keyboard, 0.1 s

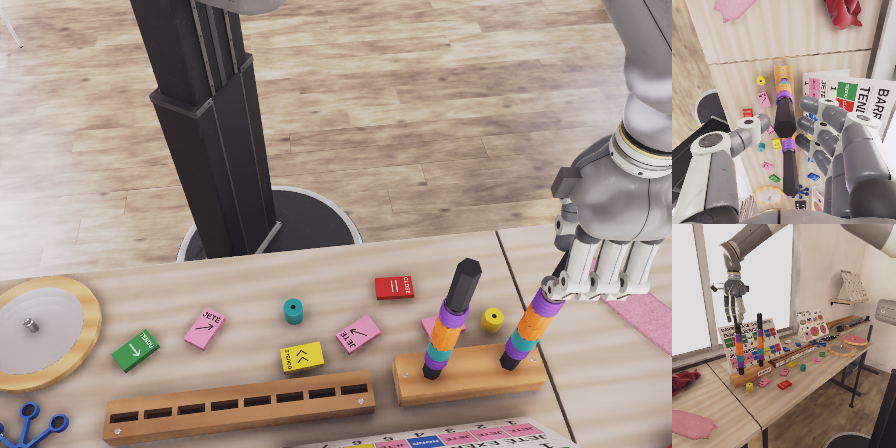R 282 535 347, 0 100 0, -2 0 -100, 37, tips 0 -31 176, 30 28 177, 0 29 178, -30 28 178. Base. Camera 896, 0 80 60, 100 0 0

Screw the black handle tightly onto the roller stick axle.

> q11
